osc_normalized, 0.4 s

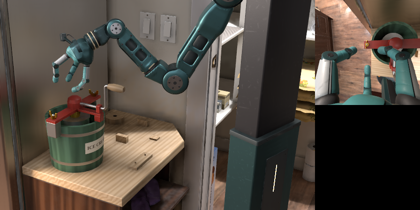R 427 388 355, 31 34 -89, -18 -90 -40, 61, tips 0 -38 152, 33 19 153, -34 20 152. Base. Camera -929 1229 941, 67 -63 -39, -67 -74 2

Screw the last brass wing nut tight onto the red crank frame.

[-0.007, -0.003, 0.004, 0.000, 0.000, 0.000, 0.18, 0.000, 0.000, 0.000, 0.000, 0.000, 0.000, 0.000, 0.000, 0.000, 0.000, 0.000, 0.000]
